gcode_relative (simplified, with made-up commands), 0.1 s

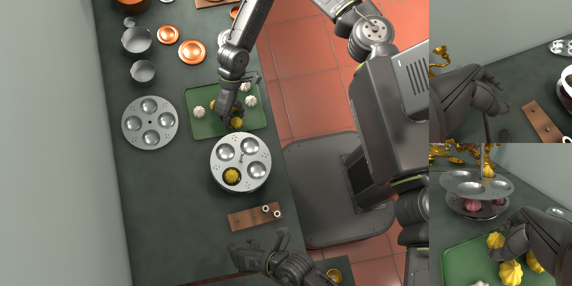R 401 -169 27, -30 36 -88, 77 64 0, 27, tips 12 12 104, 13 66 106, 6 36 62, -8 33 55, -18 33 50. L 469 187 131, 0 -47 -88, -100 0 0, 17, tips 13 -19 104, 13 -60 105, 5 -37 62, -9 -33 56, -18 -33 50. Base. Camera 553 270 1402, -5 -27 -96, -98 20 0

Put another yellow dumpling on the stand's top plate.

T1 G91 G1 X0.0 Y0.0 Z0.0 A0.0 B0.0 C0.0 S26.8
T2 G91 G1 X0.0 Y0.0 Z0.0 A0.0 B0.0 C0.0 S17.3
